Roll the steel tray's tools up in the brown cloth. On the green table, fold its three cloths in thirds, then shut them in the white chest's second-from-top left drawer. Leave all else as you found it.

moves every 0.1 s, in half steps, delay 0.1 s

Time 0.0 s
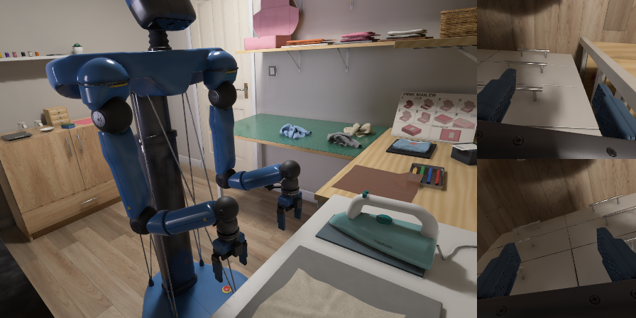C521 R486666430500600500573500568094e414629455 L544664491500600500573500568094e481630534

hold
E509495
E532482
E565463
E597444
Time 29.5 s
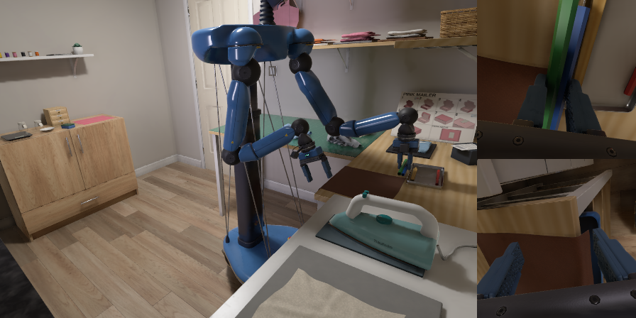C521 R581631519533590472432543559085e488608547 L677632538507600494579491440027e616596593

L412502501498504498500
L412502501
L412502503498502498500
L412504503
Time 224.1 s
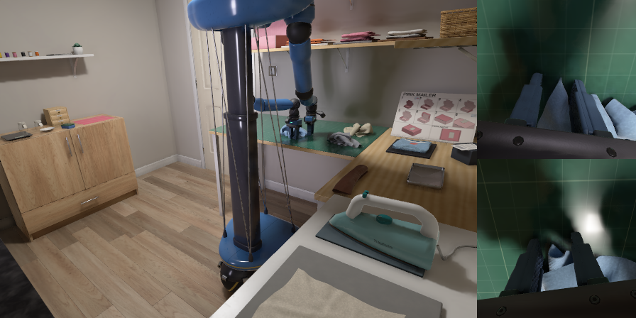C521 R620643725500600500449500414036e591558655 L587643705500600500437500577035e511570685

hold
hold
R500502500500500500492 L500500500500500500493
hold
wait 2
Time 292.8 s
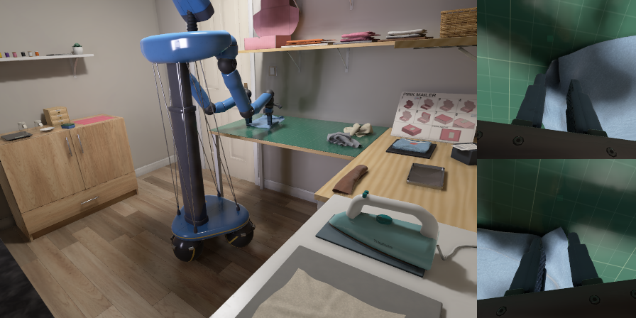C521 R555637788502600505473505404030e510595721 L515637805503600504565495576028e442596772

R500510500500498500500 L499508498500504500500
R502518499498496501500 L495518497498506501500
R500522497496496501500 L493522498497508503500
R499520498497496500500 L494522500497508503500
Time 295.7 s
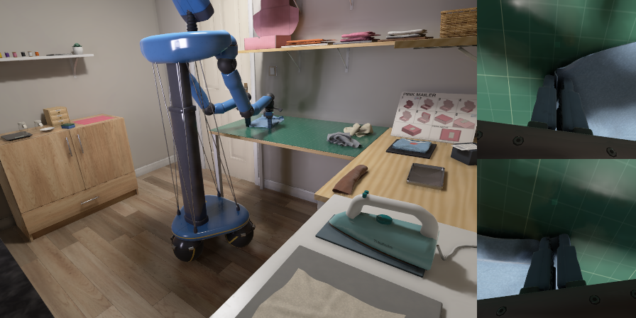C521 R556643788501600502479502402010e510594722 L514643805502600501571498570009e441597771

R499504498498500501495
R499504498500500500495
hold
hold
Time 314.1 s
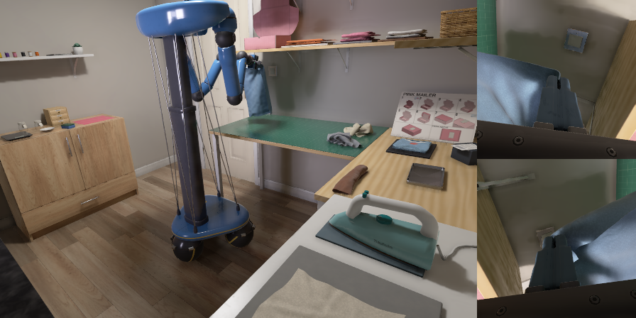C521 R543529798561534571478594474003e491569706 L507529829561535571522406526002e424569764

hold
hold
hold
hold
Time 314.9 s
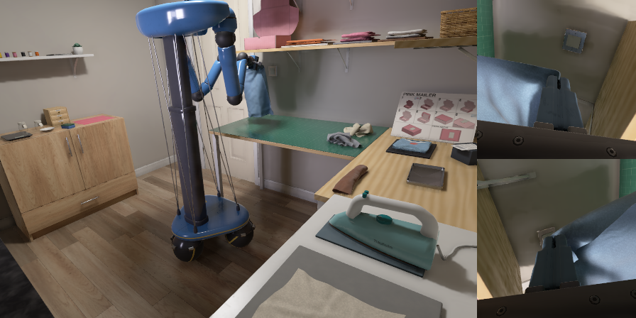C521 R545531802562532572480595476003e491569706 L508530833562532572521405524002e423569765

R527522559511500491500 L524524561509500492500
R526520557511500491500 L526520557511500491500
R527518553509500492500 L526518554509500492500
R530514548506500495500 L527514550506500495500
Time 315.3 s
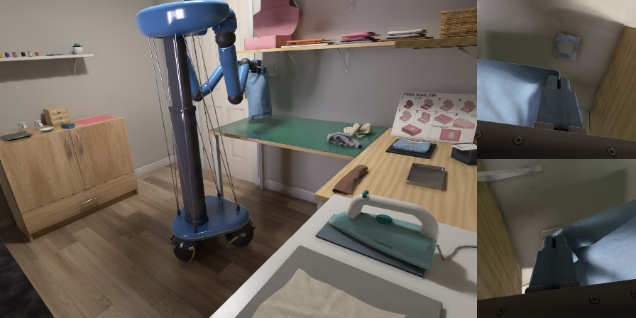C521 R551535815563523574485597482003e492568709 L514536846563523574515403517002e423569767

R532510544 L531508545505500496500
R534508542503500497500 L534508542
R535506541 L535506541
R535504541 L534506539502498499500
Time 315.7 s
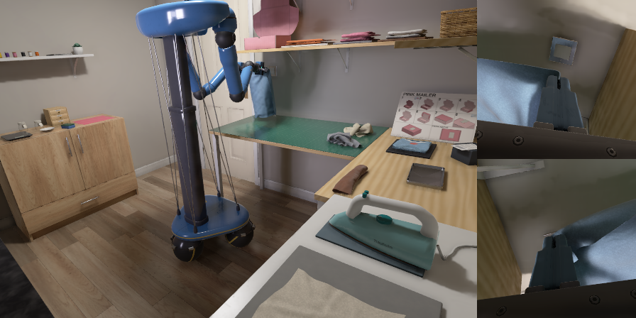C521 R558538825564520574488598485003e495566715 L521538856564520574513402515002e427567772

R535504541502500499500 L532506541
R534506539 L532506541502500499500
R534506539502500499500 L534504539
R534506539 L534506539502500499500
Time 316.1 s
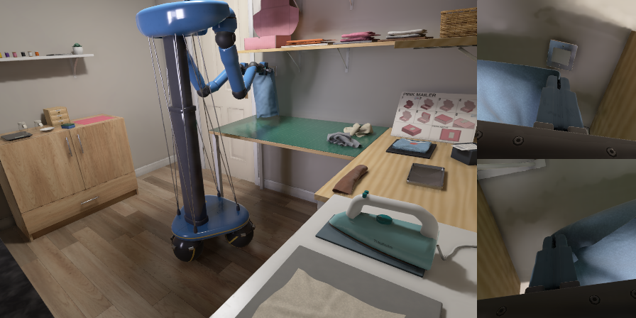C521 R566539834564518575488598486003e500562722 L529539866564519575512402514002e433564777

R531504536502500499500 L531506536502500499500
R518502521 L520502523
R505500506
hold
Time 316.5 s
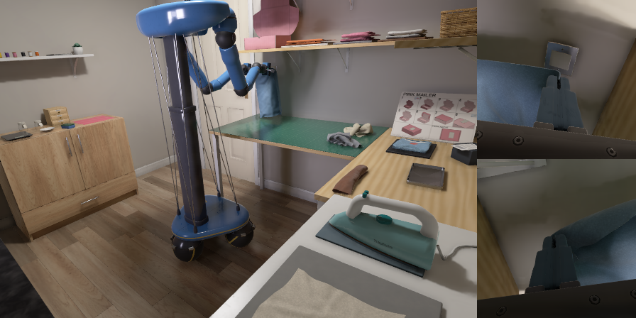C521 R571540840564518575489598486003e503558728 L535541872564518575511402514002e438560782

R495500494 L495500494
R486516483494500505500 L486516483495500504500
R478534471488500510500 L475534471489500509500
R473542465486500512500 L471542467486500512500
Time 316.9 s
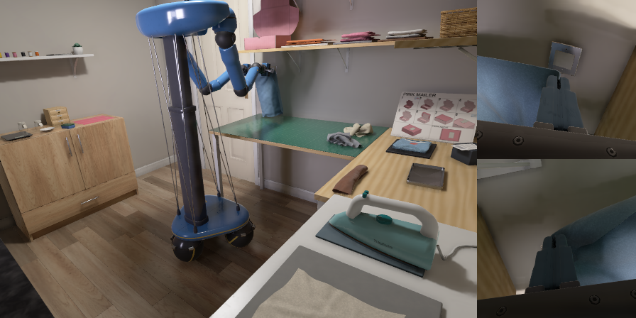C521 R569543838564522574486598483003e503559727 L532543870564521574513402516002e437561781

R470542465486500512500 L470542465486500512500
R469540464486500512500 L470542465486500512500
R470540465486500512500 L470542465486500512500
R470544465486500512500 L470542465486500512500
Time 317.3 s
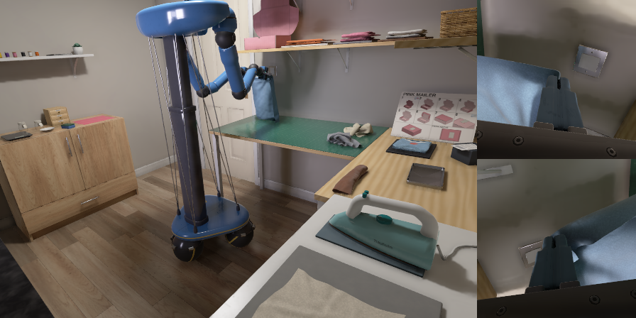C521 R563552830561535571478594473003e499563721 L526552862561534571522406526002e432564776

R471546464486500512500 L470546465485500513500
R470550462486500512500 L469550464485500513500
R470550465488500510500 L470550465486500512500
R482532479492500507500 L482532479
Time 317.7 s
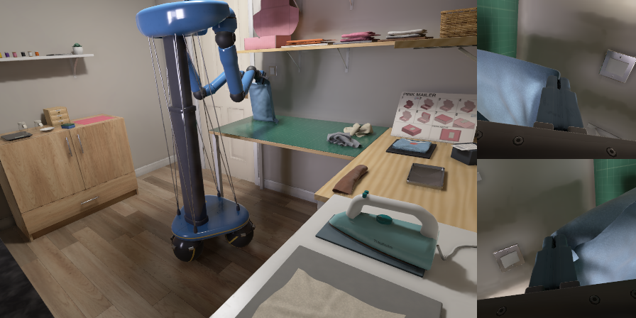C521 R555564821557548567469588463003e495567713 L518564853557549566531413537002e426568771

R493510492 L493510492
hold
hold
hold
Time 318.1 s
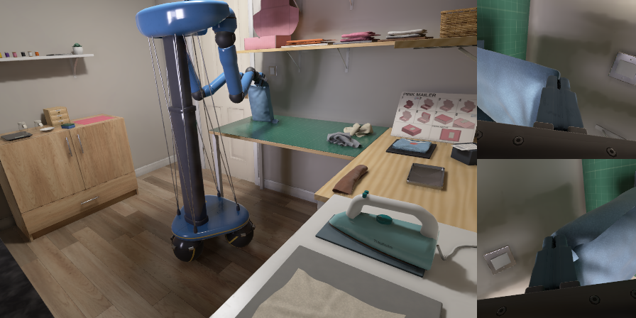C521 R554566820556550566468587462003e495567713 L518566852557550566532413538002e425568770

R486524483494500505500 L484526485494500505500
R470550465488500510500 L470552465488500510500
R465560456486500512500 L465558459486500512500
R466560458486500512500 L465558459486498512500
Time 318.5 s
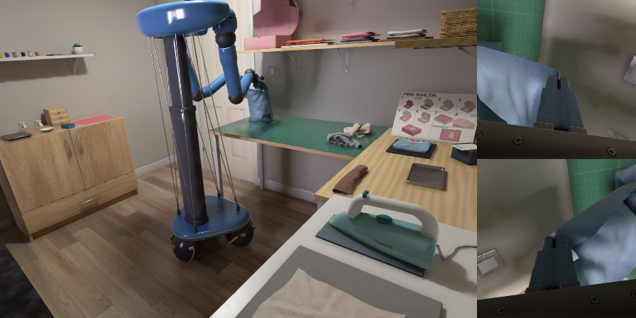C521 R550575815553558562463582456003e493569708 L513575846554557562537418544002e420570767

R466560461486500512500 L465560459485500513500
R466560461485500513500 L466562461485500513500
R466560461485500513500 L467562462485500513500
R468560459486500512500 L466560461488500513500
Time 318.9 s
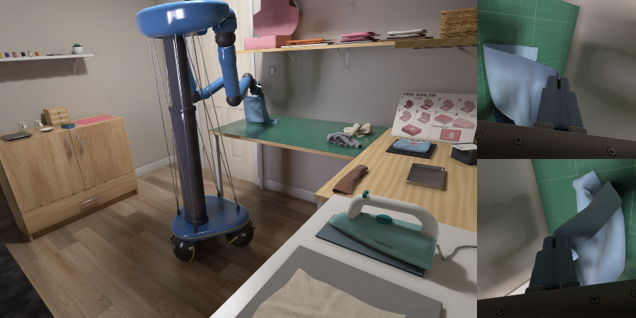C521 R542588806547569555455573448003e490571701 L505588838548569555544427552002e414571762

R466560458486500512500 L465558459488500513500
R465558459486500512500 L465558459486500512500
R465558459485500510500 L465560459486500512500
R466560461485500510500 L465560459485500513500
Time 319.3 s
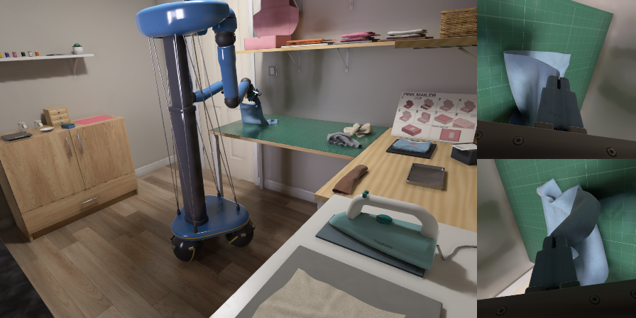C521 R535600798542577549450564442003e488572695 L498600830542577549550436558002e409572759

R468560459485500513500 L466558461485500513500
R468558459485500513500 L466558461486500512500
R465556459486500512500 L465558459486500512500
R463554458486500512500 L465554459485500513500
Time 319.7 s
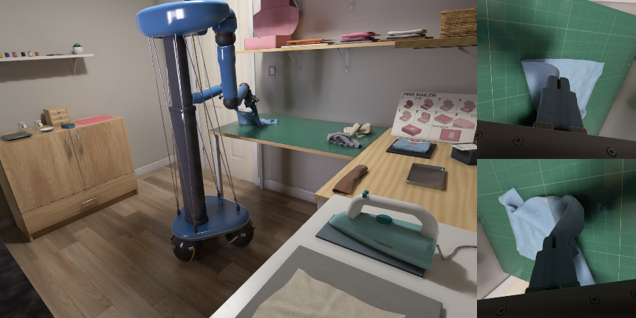C521 R528613789534585540445553435003e486572690 L491613821534585540555447564002e404572755

R463548458485500513500 L463548458483500514500
R463544458483500514500 L463544458483500514500
R465540456482500516500 L463540458483500514500
R465536456482500516500 L463538458482500516500
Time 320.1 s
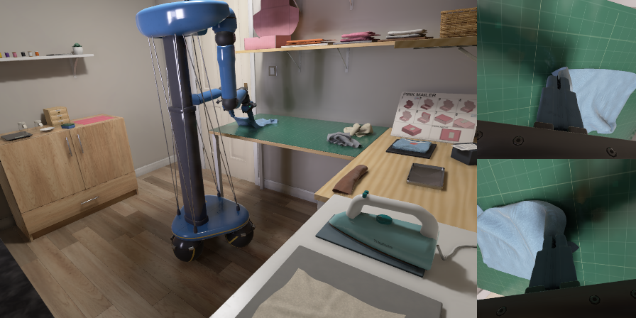C521 R520624779525592529440539430003e484572685 L483624811525592529560461570002e400572753

R465536456482500516500 L463536458482500516500
R463536458482500516500 L463534458483500514500
R463534458483500514500 L463534458483500514500
R463530458483500514500 L463532458482500516500
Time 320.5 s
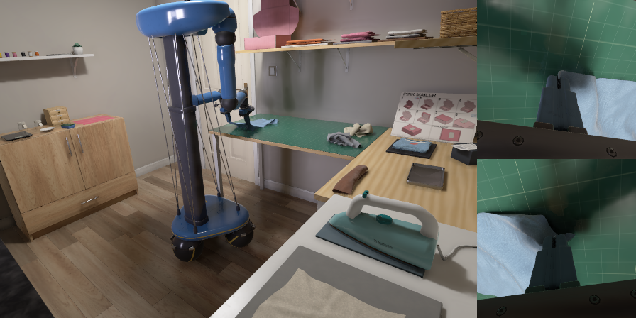C521 R511633769513598515437520425003e484572682 L474633801513598515564480574002e397572751

R465526459483500514500 L465526459483500514500
R466520458483500514500 L465520459485500513500
R466516458485500513500 L466516461485500513500
R466516461485500513500 L466514461485500513500
